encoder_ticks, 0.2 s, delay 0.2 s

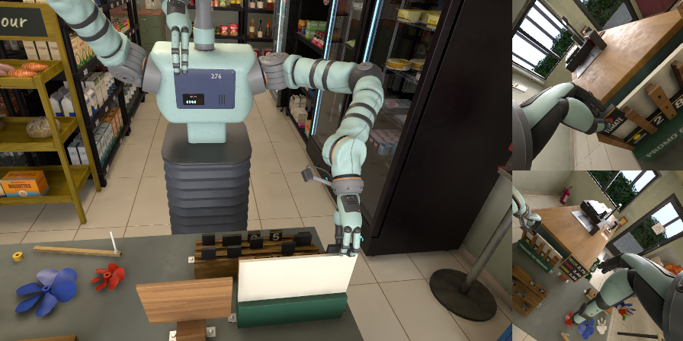R joints 140 55 -85 103 -109 104 -135, 402 -40 541, 0 0 -100, 100 0 0, 81, tips 13 -10 103, 18 89 104, 3 90 105. L joints 90 64 -95 85 76 -46 70, 636 278 225, 11 -1 -99, -99 1 -11, 14, tips 13 -24 105, 18 -51 105, 3 -51 105. Torso joints 302. Base. Camera 1074 8 701, -83 15 -53, 14 99 5
3638,2674,1078,3223,802,3228,515,81,13,-10,103,18,89,104,3,90,105,3067,2781,964,3013,2911,1527,2848,14,13,-24,105,18,-51,105,3,-51,105,302,0,0,2048

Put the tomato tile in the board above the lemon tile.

3638,2673,1078,3222,802,3228,515,81,13,-10,103,18,89,104,3,90,105,3054,2773,965,3006,2893,1536,2854,20,13,-23,104,18,-55,105,3,-55,105,302,0,0,2048
